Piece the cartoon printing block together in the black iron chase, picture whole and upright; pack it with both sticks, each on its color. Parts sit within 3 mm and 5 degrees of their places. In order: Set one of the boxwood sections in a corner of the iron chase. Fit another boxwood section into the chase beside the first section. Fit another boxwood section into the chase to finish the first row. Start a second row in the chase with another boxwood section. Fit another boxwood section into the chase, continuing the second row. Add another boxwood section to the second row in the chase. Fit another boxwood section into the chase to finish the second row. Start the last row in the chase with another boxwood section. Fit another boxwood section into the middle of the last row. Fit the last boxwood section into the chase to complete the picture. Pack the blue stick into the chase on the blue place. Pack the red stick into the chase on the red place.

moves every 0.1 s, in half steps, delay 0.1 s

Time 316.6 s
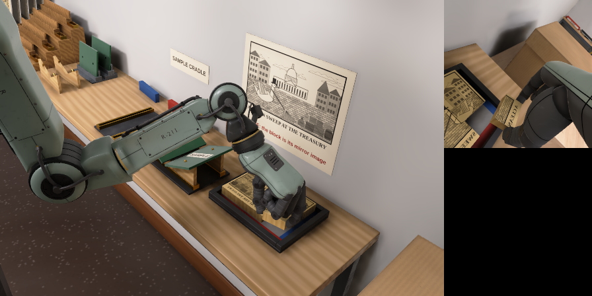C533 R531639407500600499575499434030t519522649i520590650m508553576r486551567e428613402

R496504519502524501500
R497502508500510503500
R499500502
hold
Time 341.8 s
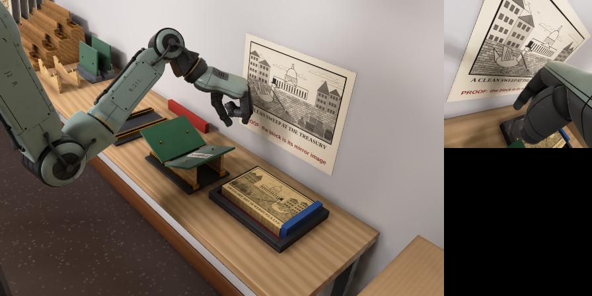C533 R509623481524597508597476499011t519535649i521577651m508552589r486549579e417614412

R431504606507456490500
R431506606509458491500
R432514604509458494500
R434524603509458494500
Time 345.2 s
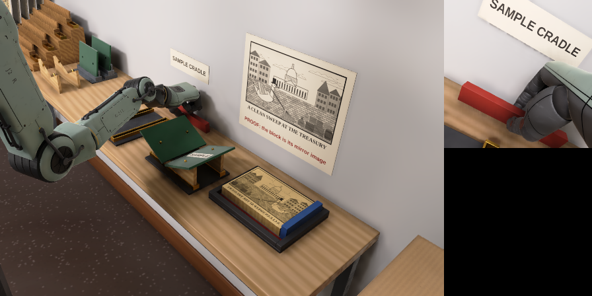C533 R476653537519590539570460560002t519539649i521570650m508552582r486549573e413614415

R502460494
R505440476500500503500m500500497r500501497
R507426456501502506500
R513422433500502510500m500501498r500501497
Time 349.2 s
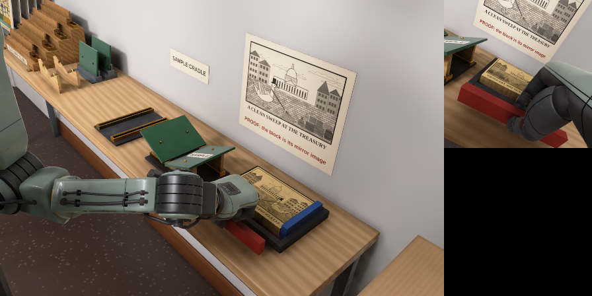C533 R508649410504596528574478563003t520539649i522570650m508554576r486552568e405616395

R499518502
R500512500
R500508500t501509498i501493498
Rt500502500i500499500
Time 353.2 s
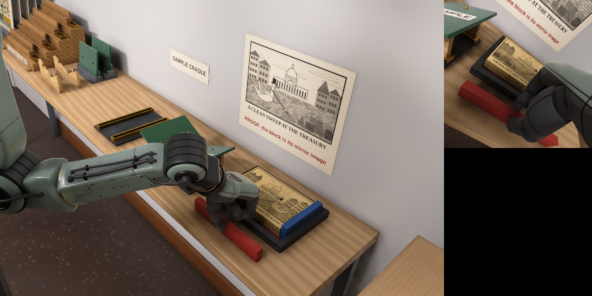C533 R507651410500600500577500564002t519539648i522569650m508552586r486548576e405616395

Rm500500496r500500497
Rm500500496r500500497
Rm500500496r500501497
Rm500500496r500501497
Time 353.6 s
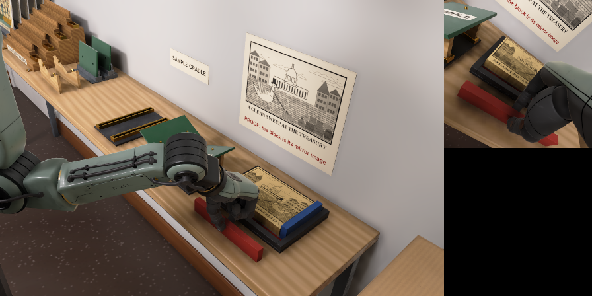C533 R507651410500600500577500564002t519540648i522570650m508553581r486549573e405616395

hold
Rm500500497r500501497
hold
R500498500m500501498r500501498
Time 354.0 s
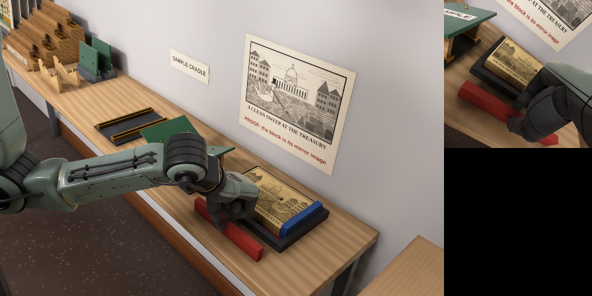C533 R507651410500600500577500564002t519540648i522570650m509553577r486550569e405616395

R500486500
R502472501t502512497m500501499r500502499
R512458511500498500500
R524450522
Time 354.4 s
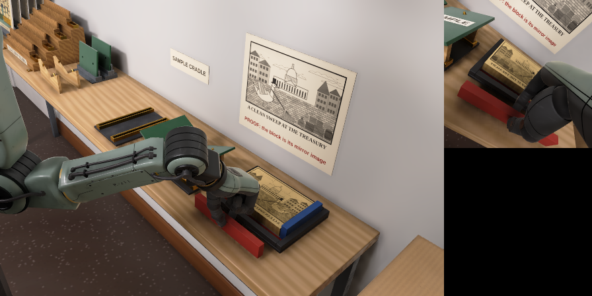C533 R508646411500600500577500564003t519540648i522570650m509554576r486552568e407616395

R538454532500496500500
R547464541500494500500
R542478538
R532490528500498500500
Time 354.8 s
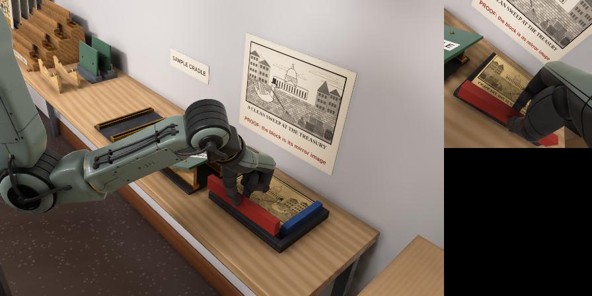C533 R517638419500600500575500566003t519540648i522570650m509554576r486552568e419615395

R517498514
hold
R500498500
R500498500
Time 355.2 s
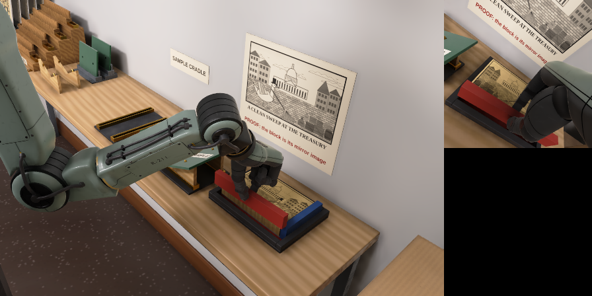C533 R519638421500600500575500567003t519540648i522570650m509554576r486552568e422614396

hold
R503512500500502500500
R506524499499506502500
R506528499499506502500
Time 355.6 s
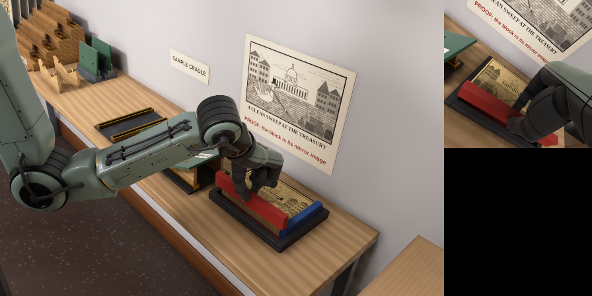C533 R520640421499600499576501565003t519540648i522570650m509554576r486552568e421614396

R503526500
R502518501
R502508504
R505502506
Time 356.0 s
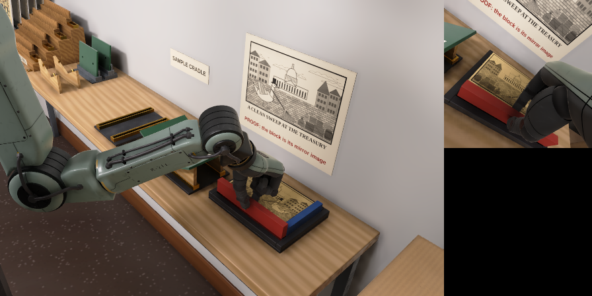C533 R521644421499600499577501564003t519540648i522570650m509554576r486552568e420615396

R506500505
R502500504498502499500
R498502503497502498500
R498504503496500495500
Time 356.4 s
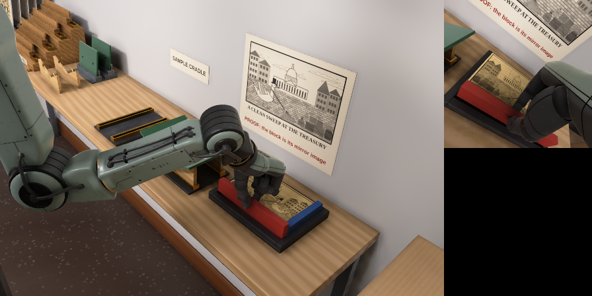C533 R521645422500600498577502564003t519540648i522570650m509554576r486552568e420615396

R499506502496500495500
R496504502
R494502505
R498502503502500501500
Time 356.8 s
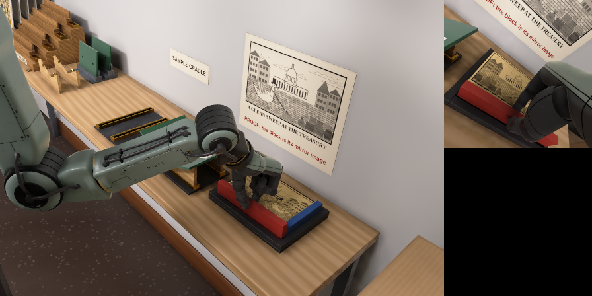C533 R521646423502600496577501564003t519540648i522570650m509554576r486552568e418615396

R500502500503500502500
R501506498505500504500
R502508497505500504500
R501508496
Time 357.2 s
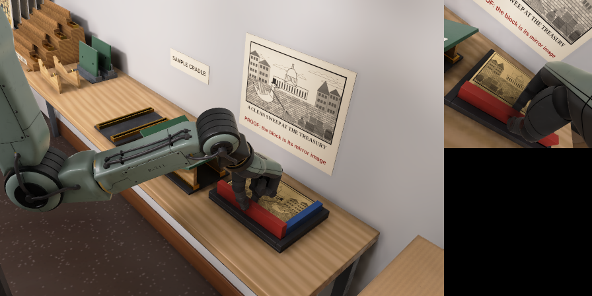C533 R521647422500600499577501564003t519540648i522570650m509554576r486552568e419615396

R500508497t502511497i501491497
Rt501504499i501496499
Rt500499500i500501500
R500500500
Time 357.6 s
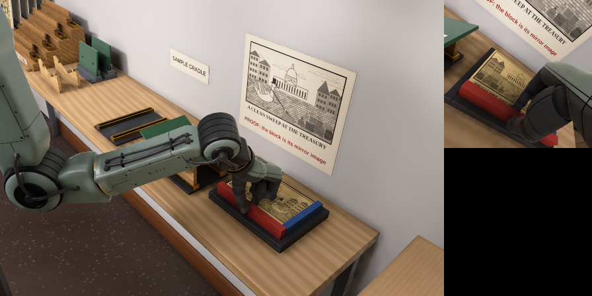C533 R521648422499600500577501564004t519539649i522570650m509554576r486552568e419615396

Rt500499500i500501500
hold
Rt500498500i499503500
hold
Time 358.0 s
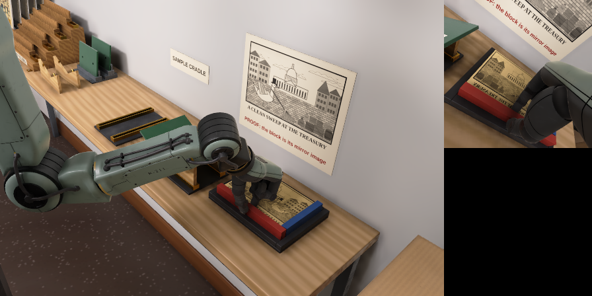C533 R521648422500600500577501564006t519537649i522571650m509554576r486552568e418615396

Ri499503500
hold
Rt500501500i500501500
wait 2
R500496500
R500488500
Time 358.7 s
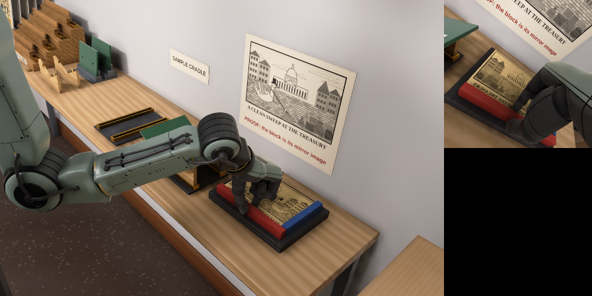C533 R521648422499600499577501564008t519537649i521574650m509554576r486552568e419615396

R500476500i500499500
R500466500i500501500m500499505r500498504
R500472500r500497508
Rm499499509r500497508
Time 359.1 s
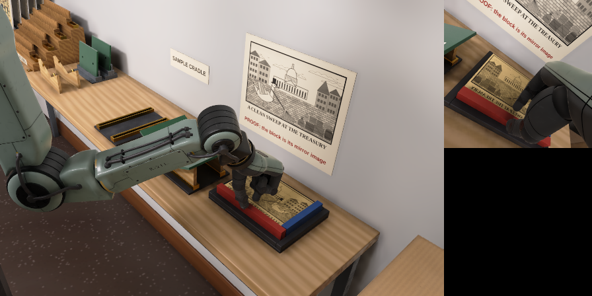C533 R521642422500600499577500564008t519537649i521574650m509553578r486551570e420615396

Rm499500506r500498507
Ri499501500m500501505r500499505
Rt500499500i499502500m500500503
R498488499t500495500i499505500m500500503
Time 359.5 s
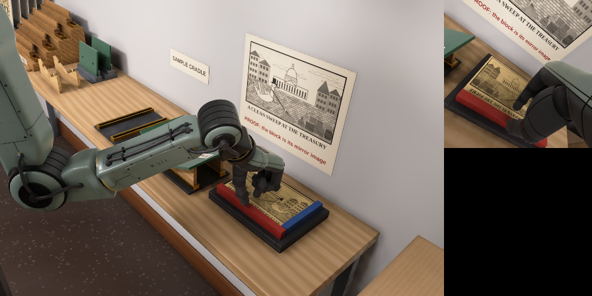C533 R521642422500600499577501564008t519537649i521576650m508553586r486548579e421615396

R495474496t500492500i499508500
R490456490t500491500i499508500m500500502
R481444482i499506500
R473436476m500500501
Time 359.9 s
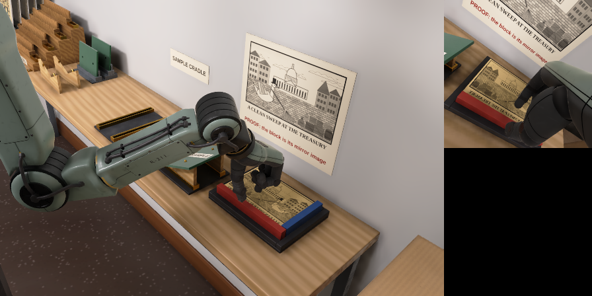C533 R519634420500600500577500564020t519529649i520584650m508553589r486548579e422614396

R467434471
R470442473
R478456479
R487474488
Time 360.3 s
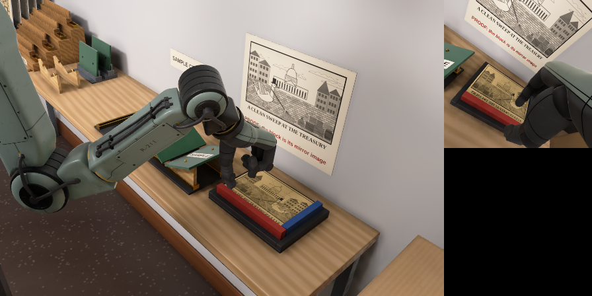C533 R513621415500600500577500563023t519527649i520585650m508553589r486548579e423614394

hold
hold
hold
R500500500
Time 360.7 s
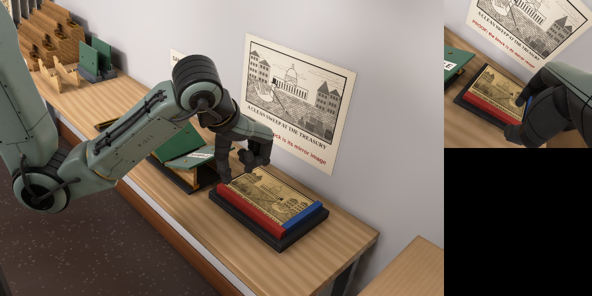C533 R511619414500600500577501564023t519527649i520585650m508553589r486548579e423614394

hold
hold
hold
hold
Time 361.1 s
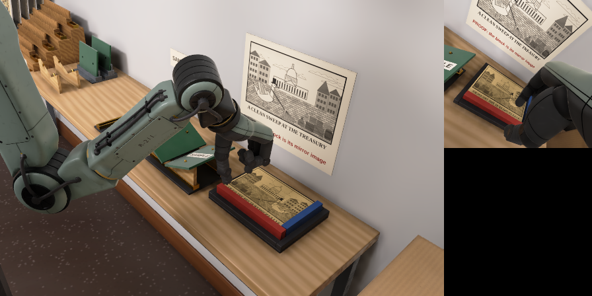C533 R511619414499600499577501564023t519527649i520585650m508553589r486548579e424614394

hold
hold
hold
hold
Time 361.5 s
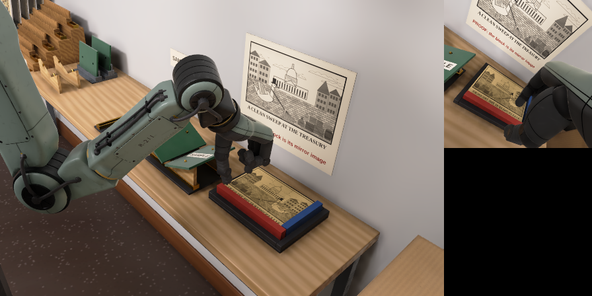C533 R511619414499600499577501564023t519527649i520585650m508553589r486548579e424614394

done
